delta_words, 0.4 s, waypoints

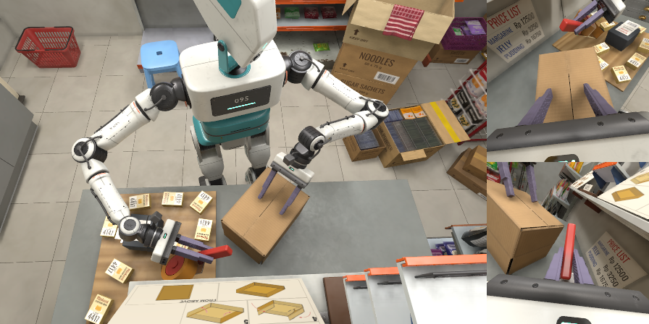R -94 926 150, 93 27 -25, -13 -39 -91, 22. L 109 914 320, -40 75 -52, -79 1 62, 78. Base. Camera 1124, 1 89 46, 100 -1 0

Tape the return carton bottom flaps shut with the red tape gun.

R right 25 up 88 away 10 tipnear 3 cw 5 tipright 21 close 22 L down 8 away 1 tipaway 1 open 1 B500500500
